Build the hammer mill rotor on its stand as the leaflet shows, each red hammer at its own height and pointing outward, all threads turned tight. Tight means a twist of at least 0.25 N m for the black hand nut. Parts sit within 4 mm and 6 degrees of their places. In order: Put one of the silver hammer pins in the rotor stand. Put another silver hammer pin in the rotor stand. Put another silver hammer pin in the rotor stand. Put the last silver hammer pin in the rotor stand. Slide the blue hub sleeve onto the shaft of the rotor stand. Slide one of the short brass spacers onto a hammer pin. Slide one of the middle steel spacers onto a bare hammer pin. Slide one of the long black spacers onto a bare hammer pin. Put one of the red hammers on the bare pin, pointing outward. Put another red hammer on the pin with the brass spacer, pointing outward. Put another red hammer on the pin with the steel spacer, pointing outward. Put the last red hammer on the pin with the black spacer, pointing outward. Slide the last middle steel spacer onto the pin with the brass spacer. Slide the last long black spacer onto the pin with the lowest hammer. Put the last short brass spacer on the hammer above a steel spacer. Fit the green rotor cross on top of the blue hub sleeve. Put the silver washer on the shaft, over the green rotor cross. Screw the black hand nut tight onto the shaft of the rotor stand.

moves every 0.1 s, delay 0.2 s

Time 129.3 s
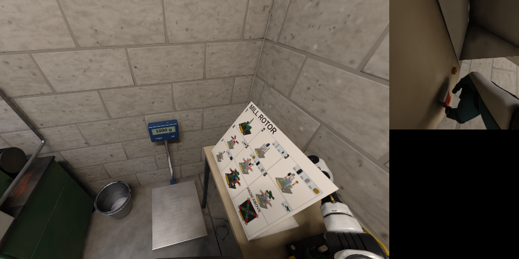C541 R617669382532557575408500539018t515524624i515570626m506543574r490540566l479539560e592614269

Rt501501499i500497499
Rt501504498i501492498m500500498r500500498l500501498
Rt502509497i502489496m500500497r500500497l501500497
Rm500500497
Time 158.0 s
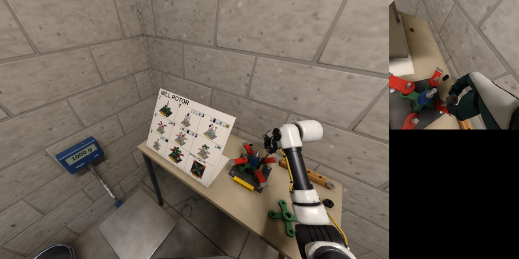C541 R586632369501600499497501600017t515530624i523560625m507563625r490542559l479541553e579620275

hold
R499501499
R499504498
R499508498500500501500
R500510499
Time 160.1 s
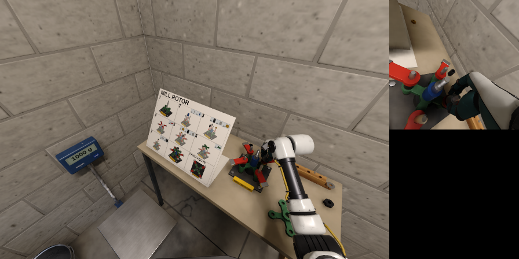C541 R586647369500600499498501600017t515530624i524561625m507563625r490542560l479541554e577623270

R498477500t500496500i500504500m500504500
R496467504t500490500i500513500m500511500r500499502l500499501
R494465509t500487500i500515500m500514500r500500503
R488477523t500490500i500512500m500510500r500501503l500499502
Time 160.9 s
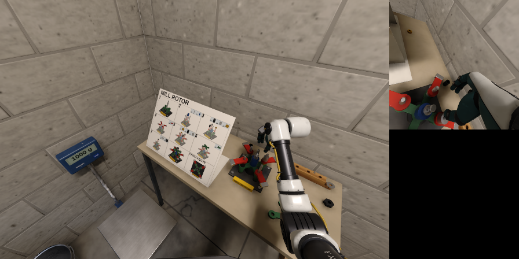C541 R582635379499600499498501600047t515515625i524577626m507577626r490542563l478540556e571618282

Rr500499501
R500498499r500499501l501500502
Rr500499501
Rr500499501
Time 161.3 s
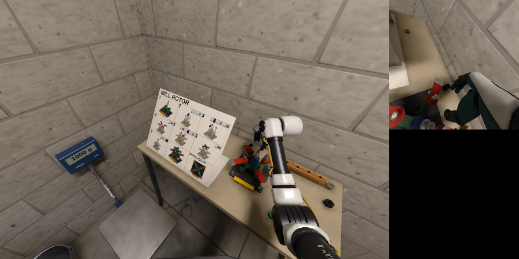C541 R581638383500600500498500600047t515516625i524577626m507577626r490541564l478540558e567617286

Rr500499501l500499501
B501499500
B507494500
B516486499
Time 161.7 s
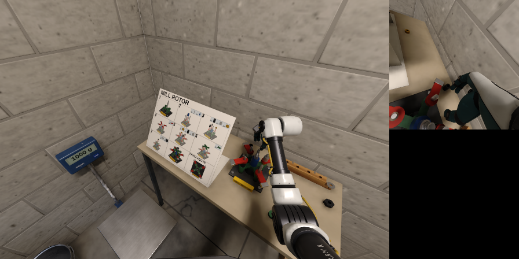C541 R581638383500600500498500600047t515516625i524577626m507577626r490540566l479539559e567617286

B523481499
B523480499
B516486499
hold
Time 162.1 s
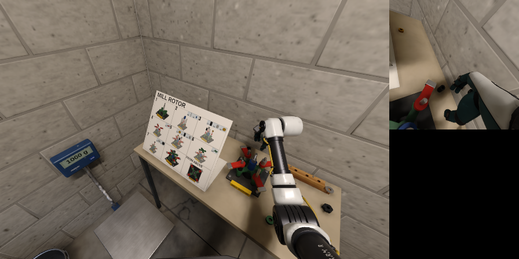C541 R581638384500600500498500600047t515516625i524577626m507577626r490540566l478539560e567617286

hold
hold
hold
hold
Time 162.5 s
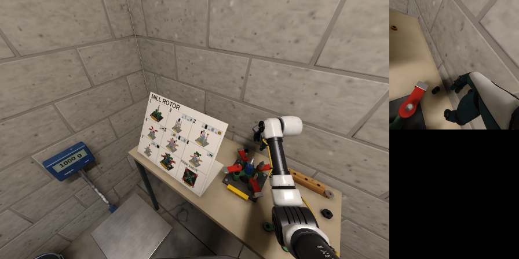C541 R579637382500600500498500600047t515516625i524577626m507577626r490540566l478539560e566617285

hold
hold
hold
hold
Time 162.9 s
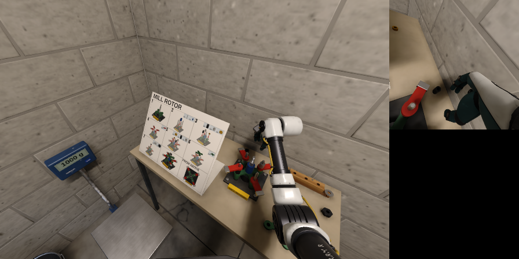C541 R581638383500600500498500600047t515516625i524577626m507577626r490540566l478539560e567617286

hold
hold
R497506505
R495515511
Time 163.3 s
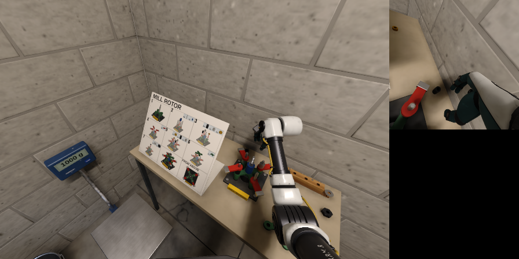C541 R581638383500600500498500600047t515516625i524577626m507577626r490540566l478539560e567617287

R492525517
R489531521
R488533523501499500500
R489532522
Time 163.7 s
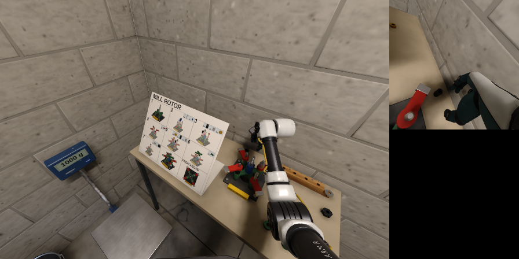C541 R579645389500600499498501600047t515516625i524577626m507577626r490540566l478539560e564616289

R492525517
R494517511
R497507505
hold
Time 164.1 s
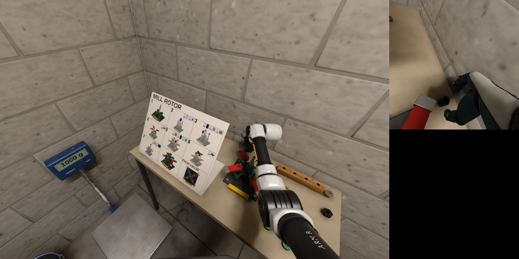C541 R575658397499600500497500600047t515516625i524577626m507577626r490540566l478539560e558611295

hold
hold
hold
R498506498t500513500i500488500m499488500
R498514497500500499500
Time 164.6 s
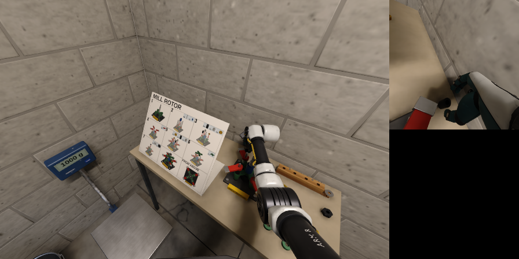C541 R575659398500600500497500600047t515516625i524577626m507577626r490540566l478539560e557610296

R498519496t500513500i500487500m500487500
R499515498t501503499i500497499m500498499
R499509498t501507498i499495499m500497499r500501498l501501498
Rt501508498i499496499m500497499r500500497
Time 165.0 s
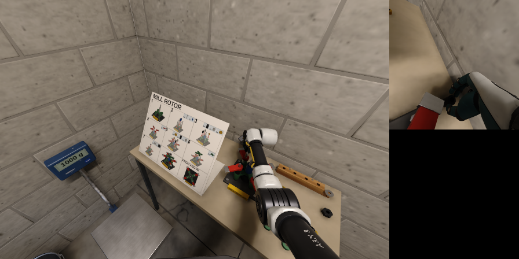C541 R574665397500600500497500600021t515528625i524564626m506565626r490540566l478539560e556611296

Rm500496499l501500497
R500498499i500496499r500500497l500500498
Rr500500497l500500498
Rr500500497l500500498
R499498499r500500497l501501498
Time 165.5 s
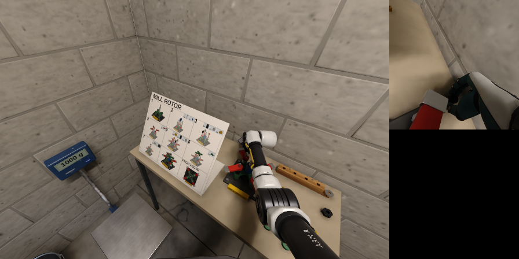C541 R574667397500600500497500600017t515531624i524563625m506563625r490540563l479539557e556611296

R499492498
R499481498r500501498l500501498
R500469493500502500500
R500462485500505501500
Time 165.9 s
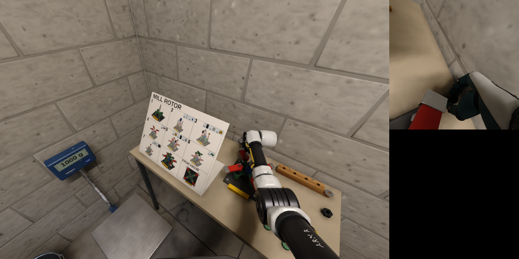C541 R575666397500600500497500600017t515531624i524563625m506563625r490540560l479540554e556611296

R500460475500509501500r499501499l500501499
R500458468500512500500
R500458463500513500500
R500459460500514500500
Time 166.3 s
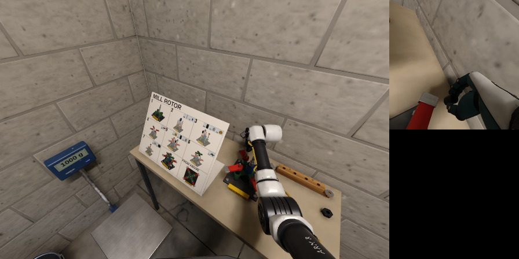C541 R575653392500600500504500600017t515531624i524563625m506563625r490541558l478541553e558616290

R499462457499516500500
R498464454499517500500
R496469451499518500500
R494476448499519500500
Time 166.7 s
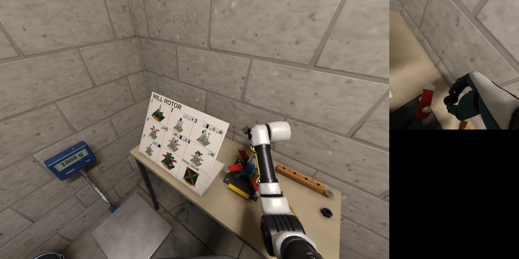C541 R575638377500600501524499597017t515531624i524563625m506563625r490541558l478542552e559623281

R489485448499519501500
R483493449500518500500
R480499457499515500500
R480502469499511500500
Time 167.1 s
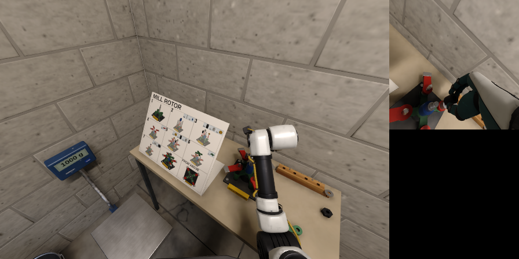C541 R573628357500600501548499588017t515531624i524563625m506563625r490541558l478542552e554629273

R485502482499507500500
hold
hold
hold
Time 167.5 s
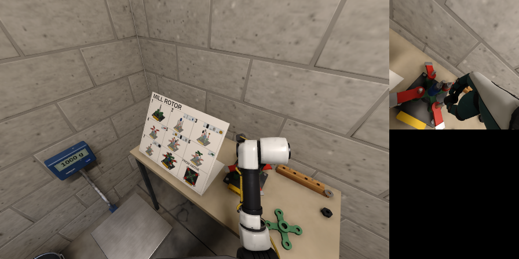C541 R567629344500600501562499579017t515531624i524563625m506563625r490541558l478542552e540633266

hold
hold
R497498500
hold
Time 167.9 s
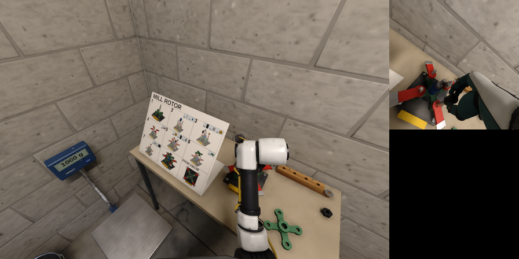C541 R566629343500600501562500578017t515531624i524563625m506563625r490541558l478542552e539633265

hold
hold
R500502500499500500500
R500506499498500500500
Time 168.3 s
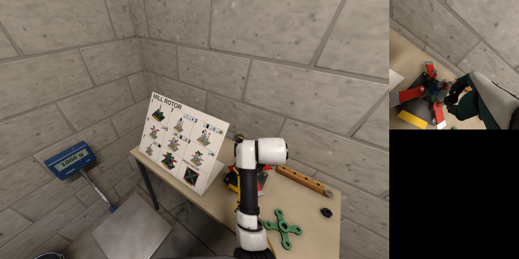C541 R566629343500600500562500578017t515531624i524563625m506563625r490541558l478542552e539632266

R500510499
R499511499t501506498i499495499r500501500
R499511500
R499511499
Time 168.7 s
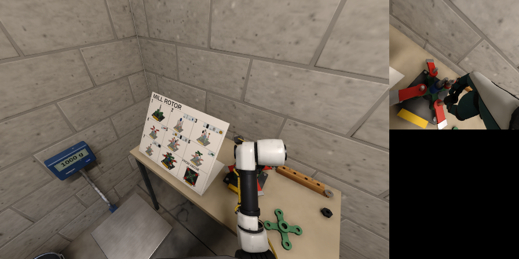C541 R566632343500600499562501578017t515531624i524563625m506563625r490541558l478542552e539633265

R499515499
R499519499
R499522500
R499522500
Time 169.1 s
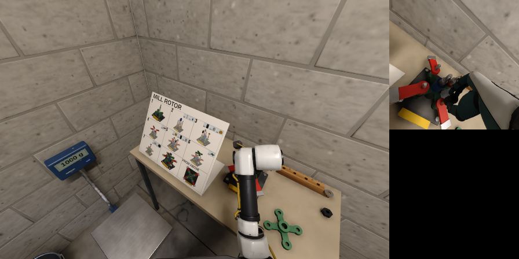C541 R566638343500600499562501579017t515531624i524562625m506563625r490542558l478542552e540634261

R499517500
R499510500
hold
R499500499
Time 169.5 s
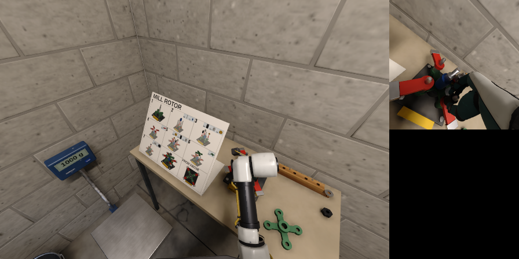C541 R567647344500600499562501578017t515531624i524562625m506563625r490542558l478542552e540636256

hold
hold
hold
Rt501503500i499498500m500499500
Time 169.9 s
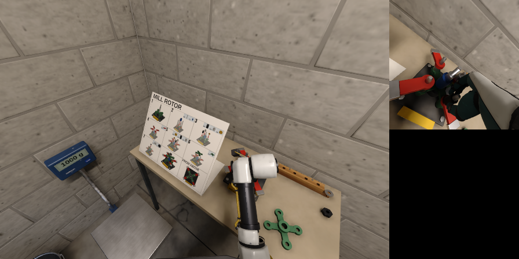C541 R567647343500600499562501578017t515531624i524562625m506563625r490542558l478542552e540636255

R498496500500501500500t499500500i500499500m500499500
R498485500t500498500i500502500m500502500
R499475500t500496500i500504500m500505500
R499471500t500490500i500513500m500512500r500500502l500500502
R499474500t500487500i500514500m500513500r500500503l500498503
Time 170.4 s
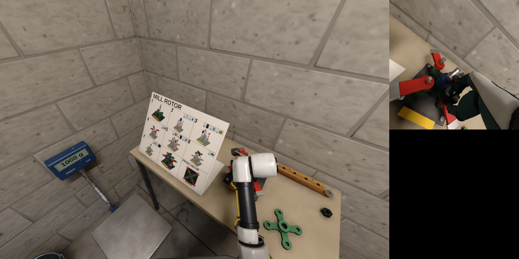C541 R566646344500600499563501578019t515529624i524563626m506563625r490542558l478542552e540636256

R499483499t500490500r500500504l500499502
Rr500501503l501498504
Rr500500502
Rr500500502
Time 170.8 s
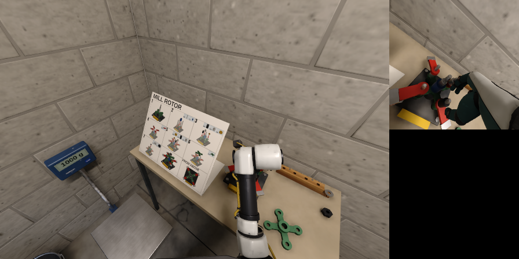C541 R566636343500600499563501578044t515517624i524577626m506576625r490542560l478540555e539634262

Rl500500502
Rt500499500i499501500m500499500r500500501
Rt500493501i498508501m499490497
Rt500484501i495518501m499475481r500499501
Rt500477500i493523499m499469461
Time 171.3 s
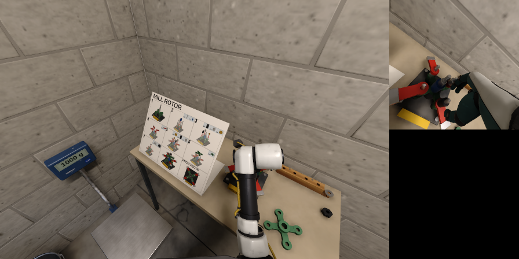C541 R566636343500600499563501578047t515516624i524578626m506578625r490542564l478539558e540634262

Rt500479498i494518497m500478456r500498502l501500501
Ri496510497m500492472r500499501
Rm501497490r500499501
Rm501499495
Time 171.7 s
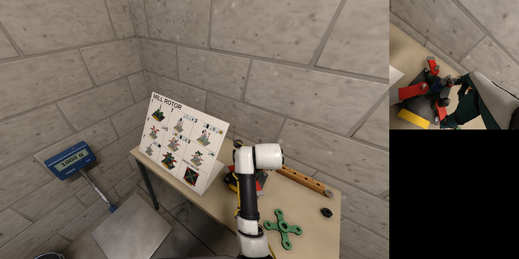C541 R566636343500600499563501578065t515493625i517601625m505546588r490541565l478539559e539634262

hold
hold
R508493501501499501500t500511501i499483501
R519487504502499502500
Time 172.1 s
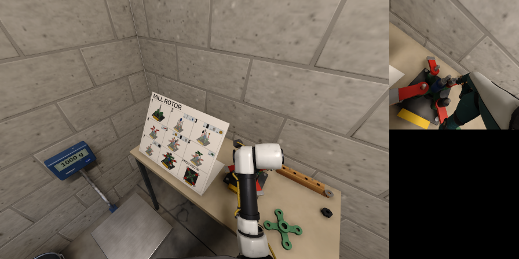C541 R566636343500600499563501578071t515488623i515605624m506543576r490540566l479539560e539634262

R530483507503498504500t500514501i500485501
R535482508504498505500t500512500i500488500
R537482509504497505500t500512500i500494500
R535484509504497504500t500512500i500495500
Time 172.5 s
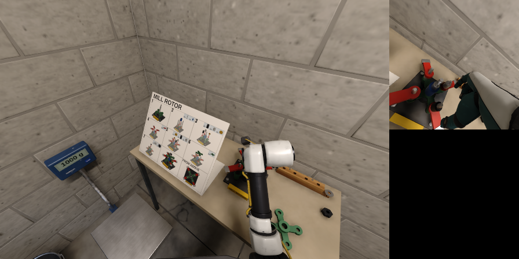C541 R573632345497600501561501579052t515500624i515589625m506544574r490540566l479539560e553633263

R535485510504497504500t500504500i500496500
R536486511504496505500t500503500
R538486512504496505500t500502500
R538487512503496505500t500503500
